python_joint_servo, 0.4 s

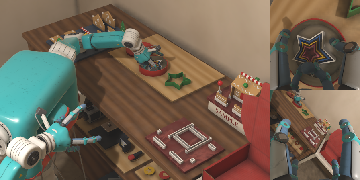R joints 29 74 16 141 117 -51 92, 310 -175 323, 32 91 -28, 94 -34 -5, 126, tips 0 -73 123, 72 0 123, 0 72 123, -72 0 123. L joints -28 63 37 122 -131 89 -33, 288 641 34, 32 40 -86, 80 -61 1, 79, tips 0 49 123, 73 0 123, 0 -44 123, 17 0 79. Torso joints 396. Camera 813 -1088 1204, -27 76 -59, 95 31 -3
right.servo_j([0.508, 1.293, 0.274, 2.466, 2.047, -0.897, 1.612])
right.gripper.move(0.126)
right.move_thumb(0.000, -0.073, 0.123)
right.move_index(0.072, 0.000, 0.123)
right.move_middle(0.000, 0.072, 0.123)
right.move_ring(-0.072, 0.000, 0.123)
left.servo_j([-0.487, 1.102, 0.650, 2.132, -2.288, 1.555, -0.578])
left.gripper.move(0.079)
left.move_thumb(0.000, 0.049, 0.123)
left.move_index(0.073, 0.000, 0.123)
left.move_middle(0.000, -0.044, 0.123)
left.move_ring(0.017, 0.000, 0.079)
torso.move(0.396)

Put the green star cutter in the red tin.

right.servo_j([0.507, 1.293, 0.274, 2.466, 2.047, -0.897, 1.611])
left.servo_j([-0.478, 1.123, 0.691, 2.138, -2.252, 1.596, -0.580])
left.gripper.move(0.076)
left.move_thumb(0.000, 0.046, 0.123)
left.move_middle(0.000, -0.043, 0.123)
